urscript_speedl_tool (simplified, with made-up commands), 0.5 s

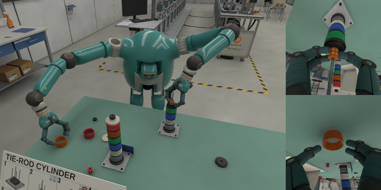R -415 708 686, 37 91 -20, 50 -1 87, 60, tips 0 -39 138, 12 38 138, -12 38 139. L 149 563 796, -41 90 -14, 50 9 -86, 14, tips 0 18 129, 12 -15 131, -12 -13 130. Base. Camera 746, 0 54 84, 100 -1 0

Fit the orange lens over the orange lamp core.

right: speedl(in_tool([0.013, 0.000, 0.028, 0.00, 0.00, 0.00]), a=5)
right: rq_move(136)
right: set_thumb([0.000, 0.000, 0.000])
right: set_index([0.000, 0.000, 0.000])
right: set_middle([0.000, 0.000, 0.000])
left: speedl(in_tool([0.000, 0.000, 0.000, 0.00, 0.00, 0.00]), a=5)
left: rq_move(255)
left: set_thumb([0.000, 0.000, 0.000])
left: set_index([0.000, 0.002, -0.002])
left: set_middle([0.000, 0.000, 0.000])
set_base([0.000, 0.000, 0.000])
